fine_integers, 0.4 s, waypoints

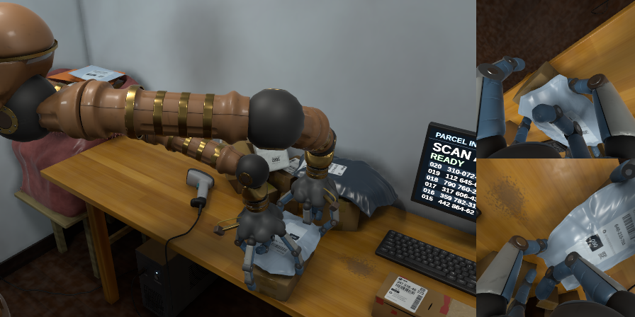R 662 -563 81, -5 -1 -100, -16 99 -1, 105, tips 0 -29 180, -26 0 113, 0 96 179, -77 0 179. L 488 -527 66, 8 -13 -99, -15 98 -14, 108, tips 0 36 179, 90 0 179, 0 -91 182, 26 0 113. Camera -268 -990 875, 70 52 -49, 60 -80 0
66222,-56335,8096,2518,-30763,148,10525,0,-2915,17971,-2586,0,11308,5,9570,17862,-7749,3,17874,48763,-52670,6555,-2463,30549,-2129,10790,0,3627,17906,9028,0,17917,32,-9123,18154,2557,1,11332

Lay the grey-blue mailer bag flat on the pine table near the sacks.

66213,-56350,8076,2515,-30766,166,8677,0,-2687,17893,-2585,0,11291,4,8721,17906,-7746,3,17936,48758,-52600,6512,-2482,30549,-2082,9178,0,3507,17875,8991,0,17922,32,-8023,18254,2550,1,11325
